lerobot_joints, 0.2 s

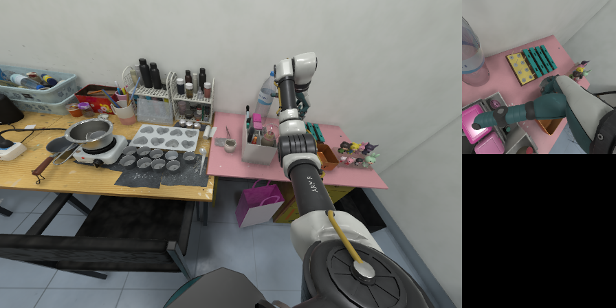R joints 75 48 52 0 -108 65, 481 -691 192, 12 20 -97, -24 -94 -22, 96, tips 95 -23 82, 20 42 63, 5 135 116, -12 104 122, -21 37 55. Torso joints 172. Base. Head -38 36. Camera 168 -59 543, 49 -49 -72, -60 -79 13
{"j1.pos": 75.1, "j2.pos": 47.6, "j3.pos": 52.0, "j4.pos": -0.1, "j5.pos": -108.2, "j6.pos": 64.5, "grip.pos": 100, "thumb_x.pos": 95.3, "thumb_y.pos": -23.2, "thumb_z.pos": 82.0, "index_x.pos": 20.4, "index_y.pos": 41.8, "index_z.pos": 63.5, "middle_x.pos": 5.1, "middle_y.pos": 135.5, "middle_z.pos": 116.0, "ring_x.pos": -12.1, "ring_y.pos": 103.7, "ring_z.pos": 122.4, "little_x.pos": -21.0, "little_y.pos": 37.2, "little_z.pos": 54.9, "t1.pos": 172.0, "forward.pos": 0.0, "left.pos": 0.0, "turn_left.pos": 0.0, "pan.pos": -37.9, "tilt.pos": 36.0}

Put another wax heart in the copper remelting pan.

{"j1.pos": 72.1, "j2.pos": 52.3, "j3.pos": 50.0, "j4.pos": 3.5, "j5.pos": -107.6, "j6.pos": 72.1, "grip.pos": 100, "thumb_x.pos": 95.2, "thumb_y.pos": -22.6, "thumb_z.pos": 82.7, "index_x.pos": 20.4, "index_y.pos": 41.3, "index_z.pos": 63.9, "middle_x.pos": 7.5, "middle_y.pos": 140.6, "middle_z.pos": 112.3, "ring_x.pos": -13.0, "ring_y.pos": 99.5, "ring_z.pos": 123.4, "little_x.pos": -20.5, "little_y.pos": 37.0, "little_z.pos": 55.2, "t1.pos": 172.0, "forward.pos": 0.0, "left.pos": -0.2, "turn_left.pos": 0.0, "pan.pos": -37.8, "tilt.pos": 36.0}
